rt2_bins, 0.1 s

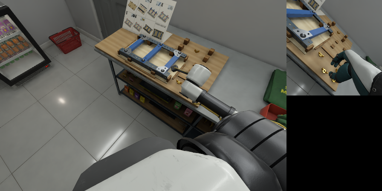R 342 -455 123, 0 0 -100, 60 -80 0, 21, tips 15 28 125, 24 64 125, 7 65 125, -10 40 66, -21 39 60. Base. Head -26 57. Camera 52 -35 709, 48 -23 -84, -44 -90 0

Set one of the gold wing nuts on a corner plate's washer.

0 128 127 116 128 128 128 199 128 128 128 128 128 128 128 128 128 128 128 128 128 128 128 128 128 128 128 128
